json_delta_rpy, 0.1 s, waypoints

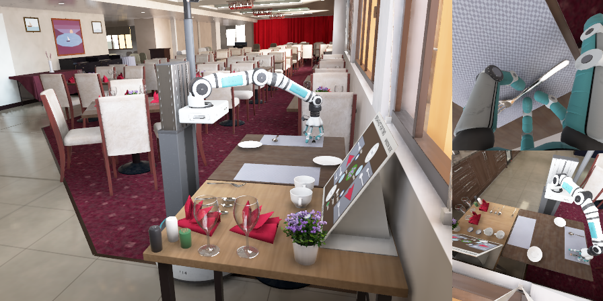R 687 366 10, 0 0 -100, 100 -3 0, 24, tips 0 -20 132, 112 -36 130, 12 16 133, -12 16 133, -109 -35 133. Base. Camera 791 -1939 659, -28 91 -30, 96 28 -4

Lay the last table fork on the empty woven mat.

{"arm": {"position": {"x": -0.5, "y": -1.4, "z": 0.5}, "grip": 0.16, "thumb": {"thumb_x": 0.0, "thumb_y": -0.1, "thumb_z": 0.0}, "index": {"index_x": -0.2, "index_y": -0.1, "index_z": -0.4}, "middle": {"middle_x": 0.2, "middle_y": 0.7, "middle_z": 0.0}, "ring": {"ring_x": 0.0, "ring_y": -0.2, "ring_z": 0.1}, "little": {"little_x": -3.6, "little_y": -1.5, "little_z": -2.9}}, "base": {"forward": 0.0, "left": 0.4, "turn_left": 0.0}}
